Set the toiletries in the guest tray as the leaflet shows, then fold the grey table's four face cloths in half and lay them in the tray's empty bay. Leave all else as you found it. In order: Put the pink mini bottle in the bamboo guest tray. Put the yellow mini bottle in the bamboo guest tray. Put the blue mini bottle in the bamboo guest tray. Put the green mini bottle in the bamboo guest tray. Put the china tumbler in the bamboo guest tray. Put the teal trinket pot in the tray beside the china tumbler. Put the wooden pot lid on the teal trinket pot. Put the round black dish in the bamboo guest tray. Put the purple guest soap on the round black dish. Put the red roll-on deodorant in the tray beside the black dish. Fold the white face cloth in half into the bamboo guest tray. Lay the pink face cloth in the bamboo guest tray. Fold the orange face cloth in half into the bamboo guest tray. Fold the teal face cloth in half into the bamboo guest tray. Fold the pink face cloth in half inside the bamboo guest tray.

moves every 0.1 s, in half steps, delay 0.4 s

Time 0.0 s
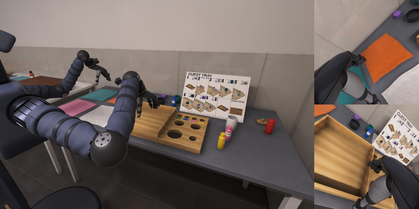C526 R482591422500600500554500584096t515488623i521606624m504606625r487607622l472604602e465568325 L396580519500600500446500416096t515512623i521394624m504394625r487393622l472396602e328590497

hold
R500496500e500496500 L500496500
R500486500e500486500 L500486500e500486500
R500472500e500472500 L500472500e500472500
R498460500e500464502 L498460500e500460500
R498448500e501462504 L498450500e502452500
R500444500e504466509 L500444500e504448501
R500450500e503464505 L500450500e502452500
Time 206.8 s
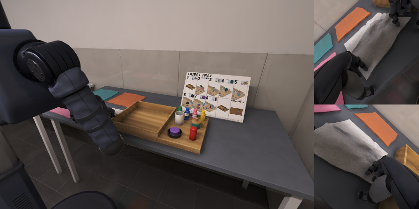C526 R412629455491600502522500598026t515519625i514576625m506544574r490540566l479540559e452596362 L365629466507600495440500420025t515481624i515424626m506456574r490460566l479461560e290591393

R490500476i501496500 L493502495
R488502475 L492500497i500505500
R490500476 L492502497
R490500476 L494502497
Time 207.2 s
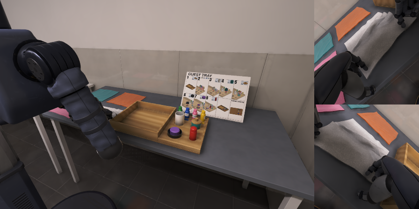C526 R409629450491600502522500598026t515519625i515575626m506544574r490540566l479540559e452596358 L363629465507600495440500420026t515481624i515423625m506456574r490460566l479461560e289590392

R490502476i500497499 L495502495i501505499
R492500478 L495502495
R491500482 Li501505499
R494502489
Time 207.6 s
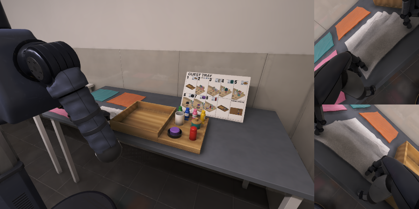C526 R407629445491600502522500598025t515519625i515574626m506544574r490540566l479540559e451596354 L362629464507600495440501420025t515481624i515424626m506456574r490460566l479461560e288589391

hold
R500500500 Li500504500
Ri500498500
R500498500 L500498500i500503500
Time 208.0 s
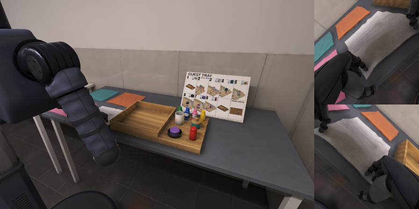C526 R406629441491600502522500598025t515519625i515573625m506544574r490540566l479540559e451596351 L362629464507600495440500420024t515481624i515426625m506456574r490460566l479461560e287588390

R502490502 L500492502
R503482505 L501484504
R504476511i499500500 L504476509i499500500
R507476518i500501500 L509474516i500498500
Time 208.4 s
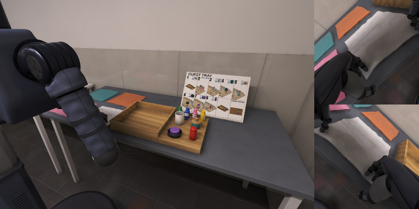C526 R406629441491600502521500598025t515519625i515574625m506544574r490540566l479540559e451596351 L362629464507600495440500420024t515481624i515427625m506456574r490460566l479461560e287589390

R514482533i500502500 L519482530i500497500
R522492547 L527492542
R526498558502502498500e510496545 L533496551
R527498562 L537498555502502498500
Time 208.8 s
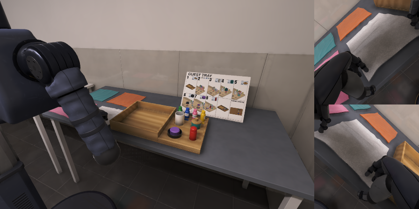C526 R406625443491600502521500598025t515519625i515573625m506544574r490540566l479540559e451596354 L362625466507600495440500420023t515481624i515428625m506456574r490460566l479461560e288590393

R529498564 L537498555
R527498562 L537498555
R526498560502500500500 L535498553
R525500553 L530500546
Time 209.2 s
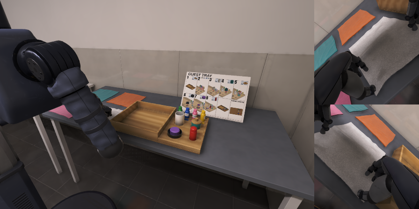C526 R412623456492600503522499597025t515519625i515574625m506544574r490540566l479540559e452596363 L370623477507600496440501420025t515481624i515426625m506456574r490460566l479461560e295595405

R519506540502502498500 L522506535502500498500
R513510529 L516512525
R511516520 L509516518
R507518516 L507518516
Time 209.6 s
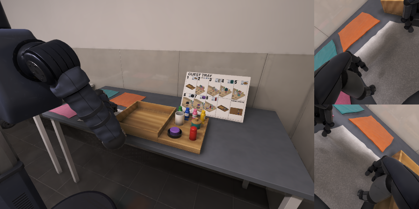C526 R417623467492600503522499597025t515519625i515574625m506544574r490540566l479540559e453594372 L376623487507600496440501420025t515481624i515426625m506456574r490460566l479461560e303597416

R504518511 L504516511
R503514507 L501514506
R502512502 L500512502
R500510498 L500510498
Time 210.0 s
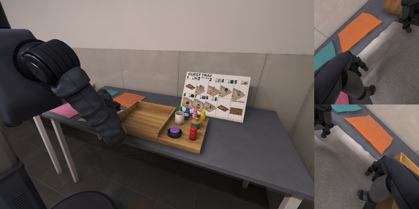C526 R420626472493600504523498597025t515519625i515574625m506544574r490540566l479540559e453594375 L379626492508600497440502420025t515481624i515426625m506456574r490460566l479461560e306598419

L500506498
hold
R500504500
hold
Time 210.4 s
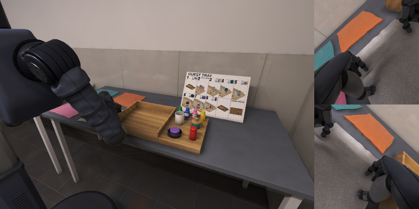C526 R420629473493600504523498597025t515519625i515574625m506544574r490540566l479540559e452594375 L379629493508600497440502420025t515481624i515426625m506456574r490460566l479461560e306598419

Rt500505500i500497500 Lt500496500i499504500
Ri500496500 Lt500495500i500504500
Ri500496500 Li500505500
Rt500506500i500496500 Li500505500
Ri500496500 Lt500495500i500505500
Rt500507499i500496500 Li500505500
Rt501502499i500495500 Lt500499500i500506500
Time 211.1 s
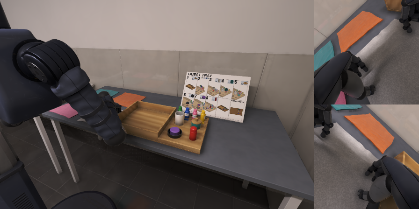C526 R420629473493600504523498597023t515521625i515572625m506544574r490540566l479540559e452594375 L379629492508600497440502420023t515480624i515428625m506456574r490460566l479461560e306598419

Ri500495500 Li500506500
Ri500495500 Li500506500
Ri500495500 Li501507500
Rt500501500i500494500 Li501508500
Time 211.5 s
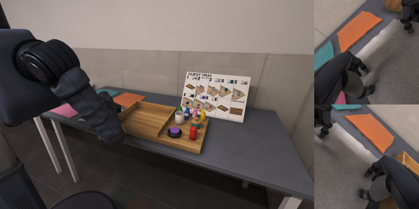C526 R420629473492600504523498597019t515523625i515569625m506544574r490540566l479540559e452594375 L379629492508600497440502420020t514479625i515432626m506456574r490460566l479461560e306598419

Ri500494500 Li501508499
Ri501493499 Li501509499
Rt500501500i501492499 Li501509499
Ri501492499
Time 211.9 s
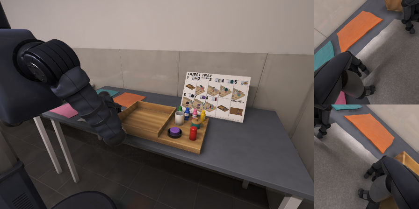C526 R420629473493600504523498597018t515522624i515565626m506544574r490540566l479540559e452594375 L379629492508600497440502420018t514480625i515437626m506456574r490460566l479461560e306598419

Li501508498
Ri501494500 Lt501495500i501505499
Ri501494500 Lt502481496i503517493m500500498r500500498l500500499
Ri501493499 Lt503467490i506528485m500500497r500500497l501500497
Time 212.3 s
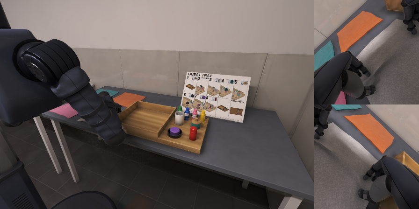C526 R420629473493600504523497597014t515522624i516557626m506544574r490540566l479540559e452594375 L379629492508600497440502420014t515480625i516446626m506456574r490460566l479461560e306598419

Rt500502500 Lt505456482i507536475
Rt501517497i503484494m500500499r500500498l500500499 Li505530478m500500497r500500497
Rt503532490i506471485m500500497r500500497l500500497 Lt505461483m500500497r500500497l501500497
Rt505542483i508464476 Lt505460483i507530478m500500497
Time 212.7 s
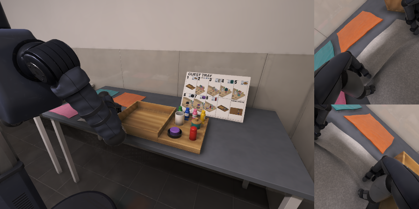C526 R420629473493600504523497597012t515522624i516554626m506544574r490540566l479540559e452594375 L379629492508600497440502420004t515475624i519457623m506456573r490460565l478461559e306598419

Rt504538483i506468477m500500497r500500497 Lm500500497r500500497
Rt504538483m500500497r500500497l501501498 Lt505460482m500500497r500500497l500500498
Rt506534484i506476481m500500497l501501498 Lt505460482m500500497l500500498
Rt508534484m500500497r500500497l501501498 Lm500500497r500499497l500500498
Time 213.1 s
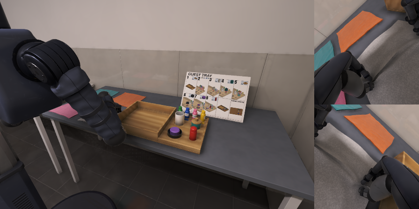C526 R420629473493600504523498597000t515529624i519543623m506544572r490540564l479540557e452594375 L379629492508600497440502420000t515472624i518458623m506456570r490460562l479461556e306598419

Rt508519491i503489491m500500497r500500497l500500498 Lm500500497l500499498
Rt508516493i502491493m500500497l500500498
Rt508513494m500500497r500501497l500500498 Lm500499498r499499499
Ri503489491m500500497l500501498 Ll500499499
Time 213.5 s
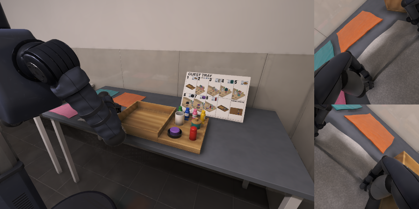C526 R420629473493600504523498597000t510549617i522526613m506544568r490540561l479540555e452594375 L379629492508600497440502420000t515471624i518457623m506456566r491460559l479461553e306598419

Rt507510495m500500497 Lr499499499
Rm500501498r500501499 Lr500498499
Ll500499500
Rr499501499
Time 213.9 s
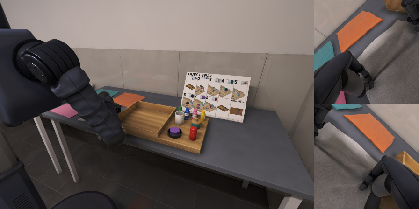C526 R420629473493600504523498597000t511555615i521527614m506544565r490540558l479541552e452594375 L379629492508600497440502420000t515471624i518457623m506455563r490459557l479460552e306598419

Rr499501499
Rr499501499
Rr500502499
hold
Rt503477510i496520510m500498511r500498510l501497508
hold
Ri496520510l500498507
Rt505489504r500500503
hold
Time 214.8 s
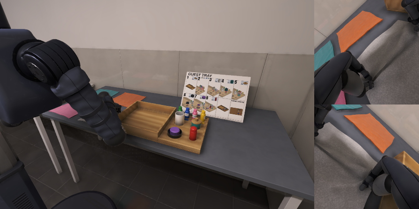C526 R420629473493600504523498597000t511554616i521527614m506545565r490542557l479541553e452594375 L379629492508600497440502420000t515471624i518457623m506455563r490457556l478458551e306598419

Rt506491504
Rt505484504i496528507 Lt504463485i506528481m500500501
R500498502t505476504i495536507 L500502502t502479493i502508494m500501504r500502504l501501503
R500496502t506475503i496533506 L500500502t501501500i498480503m500501506r500504505l501503505
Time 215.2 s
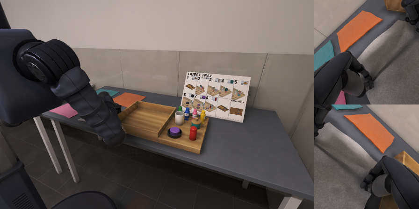C526 R420629473493600504523498597000t509545620i520534618m506544574r490540566l478539559e452594375 L379629492508600497440502420000t515471624i518457623m506455563r490457556l478458551e306598419

R500496500t506479501i498522501 L500498502t500511501i497473503m500502508r500502509l501502507
R500492500t504485500i499511500 L500494502t501514501i498470501m500501508r500501506e506502499
R500486500t503489500i499505500 L500486500t500514501m500500505r500500504l500500504
R500480500t501498500i500501500 L500480500t500506499i499492499m500500502r500500502
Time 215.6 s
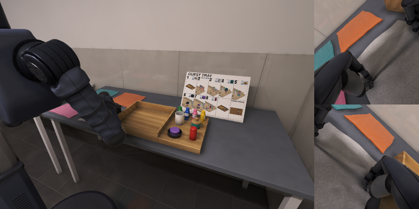C526 R420629473493600504523498597006t512531624i516561625m506544574r490540566l478539560e452594375 L379629492508600497440502420000t514470624i518454624m506456565r490458558l478459552e306598419

R500480498t499504500 L500480500t500500499i499500500m500499501
R502480502t498506500 L502482502t500498500i500502501
R504482511502500500500 L505482507
R508486522504500499500e509492516 L509484516504500499500
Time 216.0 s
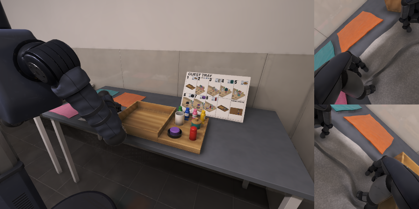C526 R420627473493600504523498597031t517513624i515575625m506544574r490540566l478539560e453594376 L379627492508600497440502420027t515483625i515424625m506457573r490460565l479461559e307598419

R516494535507498495500 L515490529509500498500t500499500i500501500
R522498547511498494500 L521498540511500496500
R523498555513498494500 L526498549511500494500
R522498557513500494500 L525498551514498492500
